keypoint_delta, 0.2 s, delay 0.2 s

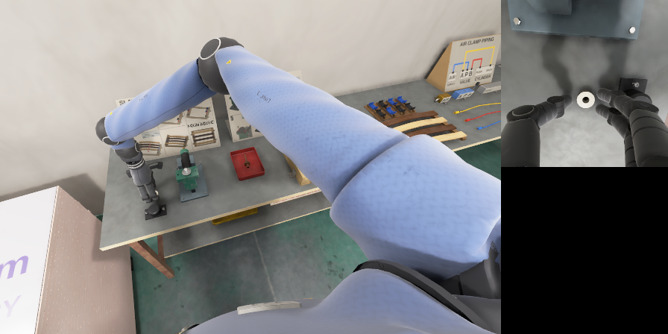R -423 825 528, 1 100 -3, 30 -3 -95, 41, tips 0 -33 176, 15 31 178, -15 31 178. Base. Head -17 51. Camera 853, 0 78 63, 100 0 0

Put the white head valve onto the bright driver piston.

R500505499505500485495501515t500509499i500492499m500492499 B500500500
